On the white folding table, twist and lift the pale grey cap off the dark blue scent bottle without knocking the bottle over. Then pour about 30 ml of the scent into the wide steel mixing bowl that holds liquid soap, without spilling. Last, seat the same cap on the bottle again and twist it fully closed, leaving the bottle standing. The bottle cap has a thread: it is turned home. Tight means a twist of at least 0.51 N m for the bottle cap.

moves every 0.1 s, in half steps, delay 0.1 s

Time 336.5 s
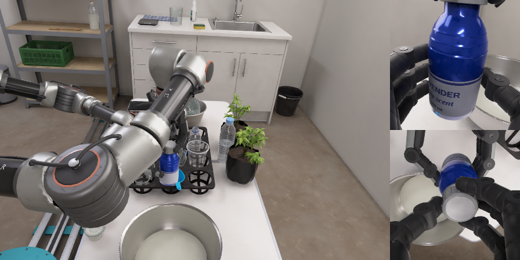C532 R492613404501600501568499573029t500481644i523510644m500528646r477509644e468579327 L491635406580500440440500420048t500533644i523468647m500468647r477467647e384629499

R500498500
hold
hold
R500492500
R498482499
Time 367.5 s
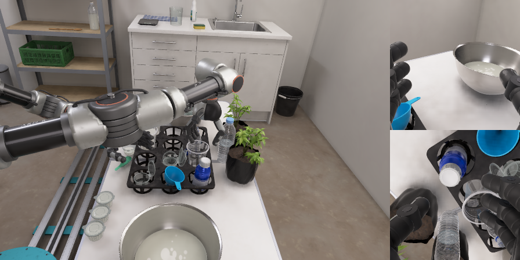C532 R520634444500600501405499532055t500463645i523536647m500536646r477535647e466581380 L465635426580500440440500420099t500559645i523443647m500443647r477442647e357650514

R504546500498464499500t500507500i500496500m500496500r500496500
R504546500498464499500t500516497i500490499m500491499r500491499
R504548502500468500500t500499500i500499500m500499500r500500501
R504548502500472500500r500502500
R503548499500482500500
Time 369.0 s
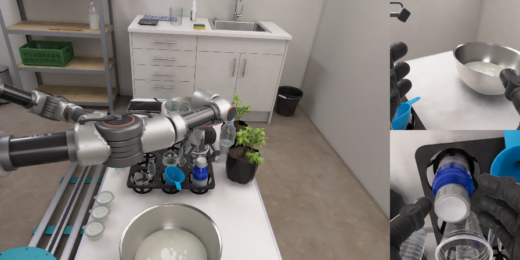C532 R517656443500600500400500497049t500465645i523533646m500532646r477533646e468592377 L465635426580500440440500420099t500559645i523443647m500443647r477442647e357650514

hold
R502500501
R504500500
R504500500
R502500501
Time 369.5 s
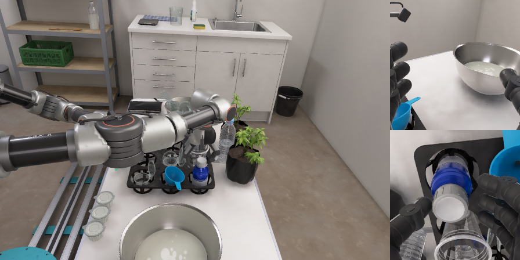C532 R518656443500600500400500497049t500465645i523533646m500532646r477533646e467592377 L465635426580500440440500420099t500559645i523443647m500443647r477442647e357650514

hold
hold
R500488500t500497500i500503500m500504500r500503500
R500474500t500495500i500505500m500506500r500505500
R500456500i500505500
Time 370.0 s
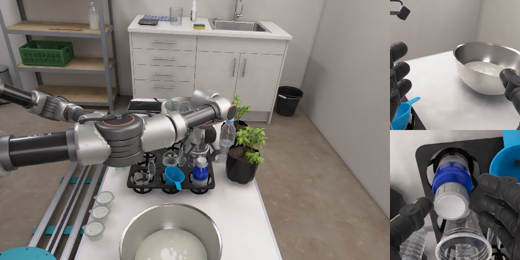C532 R518653443500600500400500497053t500464645i523534646m500535646r477535646e467590377 L465635426580500440440500420099t500559645i523443647m500443647r477442647e357650514

R500440500
R500424500
R500416500
R500422500
R500434500
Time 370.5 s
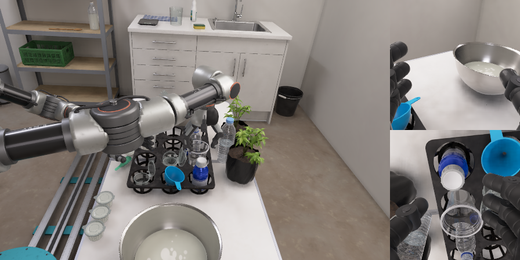C532 R518633443500600501400500497059t500461645i523538646m500538646r477538646e467580378 L465635426580500440440500420099t500559645i523443647m500443647r477442647e357650514

R502452501
R500470500
R500486500
hold
hold
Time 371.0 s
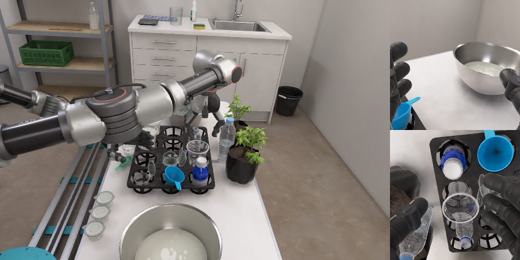C532 R518626444500600500400500497059t500461645i523538646m500538646r477538646e466577379 L465635426580500440440500420099t500559645i523443647m500443647r477442647e357650514

hold
R500500500
hold
hold
hold
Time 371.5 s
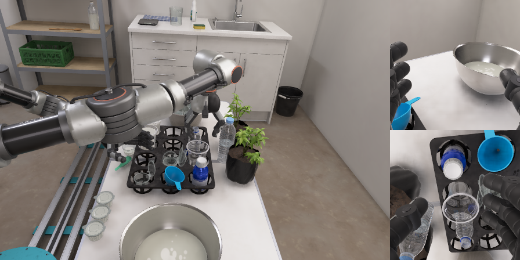C532 R518626444500600500400500497059t500461645i523538646m500538646r477538646e466577379 L465635426580500440440500420099t500559645i523443647m500443647r477442647e357650514

hold
hold
hold
hold
hold
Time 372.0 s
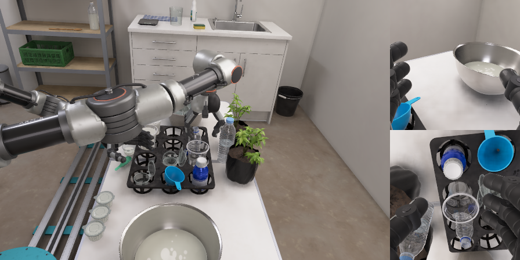C532 R518626444500600500400500497059t500461645i523538646m500538646r477538646e466577379 L465635426580500440440500420099t500559645i523443647m500443647r477442647e357650514

hold
hold
hold
hold
hold
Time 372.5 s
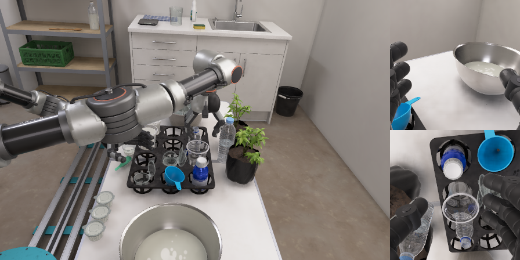C532 R518626444500600500400500497059t500461645i523538646m500538646r477538646e466577379 L465635426580500440440500420099t500559645i523443647m500443647r477442647e357650514

done
